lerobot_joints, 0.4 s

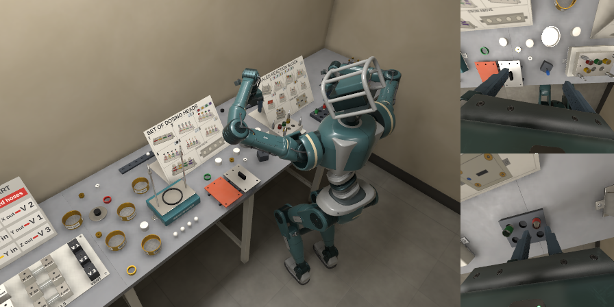R joints 107 57 -110 93 99 -85 24, 487 -331 921, 0 0 -100, 17 -98 0, 30. L joints 145 60 -117 108 -59 103 -135, 373 295 1110, 0 -1 -100, 0 -100 1, 110. Torso joints 330. Base. Camera -699 965 2094, 62 -33 -71, -47 -88 0
{"right_j1.pos": 107.4, "right_j2.pos": 57.3, "right_j3.pos": -109.7, "right_j4.pos": 93.0, "right_j5.pos": 98.8, "right_j6.pos": -84.6, "right_j7.pos": 23.7, "right_grip.pos": 27, "left_j1.pos": 144.9, "left_j2.pos": 60.2, "left_j3.pos": -116.9, "left_j4.pos": 107.7, "left_j5.pos": -58.7, "left_j6.pos": 102.8, "left_j7.pos": -135.2, "left_grip.pos": 100, "t1.pos": 330.3, "forward.pos": 0.0, "left.pos": 0.0, "turn_left.pos": 0.0}

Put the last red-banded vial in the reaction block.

{"right_j1.pos": 105.2, "right_j2.pos": 56.9, "right_j3.pos": -110.0, "right_j4.pos": 92.8, "right_j5.pos": 97.7, "right_j6.pos": -82.4, "right_j7.pos": 23.9, "right_grip.pos": 27, "left_j1.pos": 144.8, "left_j2.pos": 60.2, "left_j3.pos": -116.9, "left_j4.pos": 107.7, "left_j5.pos": -58.7, "left_j6.pos": 102.8, "left_j7.pos": -135.2, "left_grip.pos": 100, "t1.pos": 330.2, "forward.pos": 0.0, "left.pos": 0.0, "turn_left.pos": 0.0}
